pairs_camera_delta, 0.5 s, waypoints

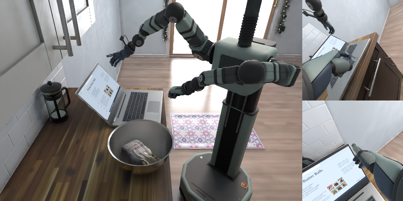R -220 -205 1274, -51 83 -22, -52 -10 85, 0, tips 54 81 67, 19 68 88, 4 71 93, -12 66 89. L 127 -5 1215, -13 72 69, 82 47 -34, 0, tips 28 -65 80, 21 -76 106, 4 -34 54, -8 -31 49. Camera 734, 0 -84 -55

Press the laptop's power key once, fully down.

R: position x=+37 y=+35 z=+21 rotation rx=+18.1 ry=-4.0 rz=-10.1 thumb thumb_x=-1 thumb_y=+0 thumb_z=+0 index index_x=+0 index_y=+0 index_z=+0 middle middle_x=+0 middle_y=+0 middle_z=+0 ring ring_x=+0 ring_y=+0 ring_z=+0 | L: position x=+56 y=-5 z=-80 rotation rx=+0.7 ry=-3.7 rz=+5.5 thumb thumb_x=-1 thumb_y=-1 thumb_z=-1 index index_x=+3 index_y=-17 index_z=-3 middle middle_x=+0 middle_y=+0 middle_z=+0 ring ring_x=+0 ring_y=+0 ring_z=+0
